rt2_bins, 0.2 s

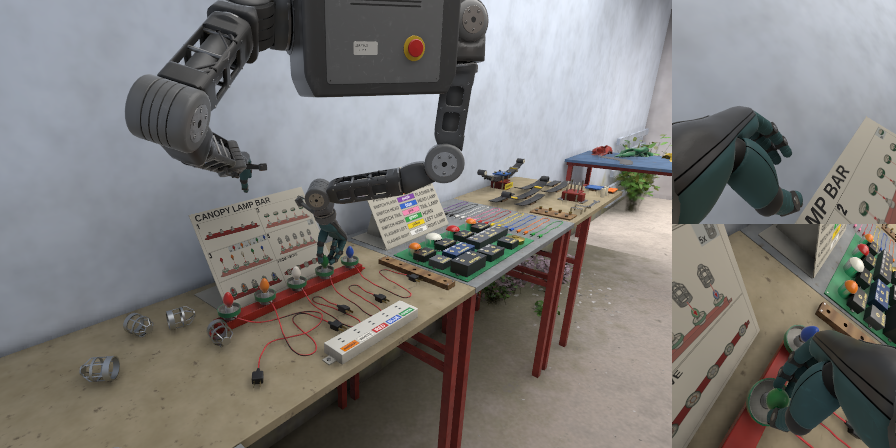R 222 51 83, -15 30 -94, 41 -85 -34, 22, tips 16 25 125, 24 63 125, 6 61 124, -10 43 56. L 318 265 332, 56 -11 -82, -81 15 -57, 42, tips 15 -18 124, 24 -75 125, 6 -75 126, -10 -40 66. Base. Camera -872 354 588, 90 -28 -32, -30 -95 -2

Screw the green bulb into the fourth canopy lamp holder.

0 129 129 128 129 129 201 171 128 124 128 128 133 128 128 132 128 128 128 129 128 128 128 128 128 128 142 128 128 128 128 128 128 128 128 128 128 128 128 128 128 128
